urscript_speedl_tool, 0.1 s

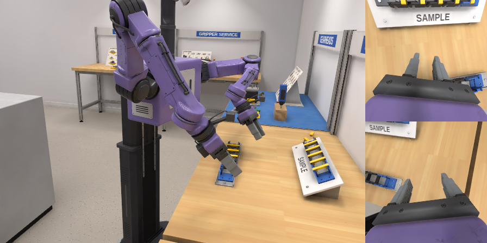R 154 376 780, 64 76 9, 13 0 -99, 75. L 342 424 1175, 51 80 -32, -52 0 -85, 36. Base. Camera 537, 1 30 95, 100 -2 0

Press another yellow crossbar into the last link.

speedl(in_tool([0.000, 0.000, 0.000, 0.00, 0.00, 0.00]), a=5) # right
rq_move(52) # right
speedl(in_tool([0.085, -0.200, 0.058, -0.27, -0.01, 0.40]), a=5) # left
rq_move(158) # left
set_base([0.000, 0.000, 0.00])
